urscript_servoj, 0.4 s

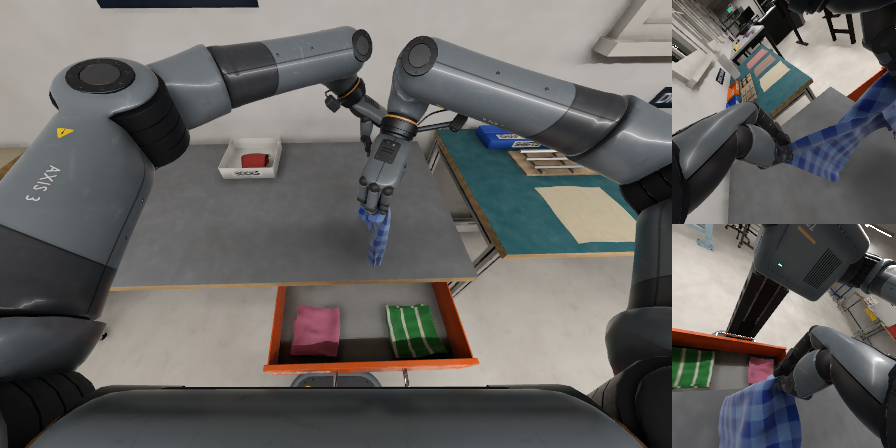R joints 78 62 -60 108 134 -94 -82, 437 -94 1078, 0 0 -100, -86 51 0, 0, tips 13 37 123, 24 48 124, 6 53 126, -13 47 121. L joints 100 29 -83 62 130 -60 -45, 632 -96 1077, 0 -1 -100, 1 100 -1, 0, tips 16 -42 124, 24 -53 125, 6 -52 126, -13 -48 121. Torso joints 672. Base. Head 0 52. Camera 126 0 1420, 62 0 -79, 0 -100 0
servoj([1.3657, 1.0747, -1.0400, 1.8886, 2.3376, -1.6474, -1.4269]) # right
rq_move(255) # right
set_thumb([0.013, 0.037, 0.123]) # right
set_index([0.024, 0.048, 0.124]) # right
set_middle([0.006, 0.053, 0.126]) # right
set_ring([-0.013, 0.047, 0.121]) # right
servoj([1.7380, 0.5031, -1.4456, 1.0858, 2.2694, -1.0504, -0.7879]) # left
rq_move(255) # left
set_thumb([0.016, -0.042, 0.124]) # left
set_index([0.024, -0.053, 0.125]) # left
set_middle([0.006, -0.052, 0.126]) # left
set_ring([-0.013, -0.048, 0.121]) # left
set_torso([0.672])
set_base([0.000, 0.000, 0.0000])
set_head([-0.0016, 0.9079])

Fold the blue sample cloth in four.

servoj([1.3835, 1.0397, -1.0455, 1.9004, 2.3049, -1.4877, -1.2120]) # right
set_thumb([0.019, 0.054, 0.117]) # right
set_index([0.023, 0.040, 0.120]) # right
set_middle([0.006, 0.047, 0.122]) # right
set_ring([-0.012, 0.047, 0.121]) # right
servoj([1.7316, 0.6050, -1.4647, 1.1535, 2.2992, -1.0580, -0.8198]) # left
set_thumb([0.019, -0.061, 0.117]) # left
set_index([0.023, -0.041, 0.120]) # left
set_middle([0.006, -0.045, 0.122]) # left
set_torso([0.670])
set_head([-0.0002, 0.9077])
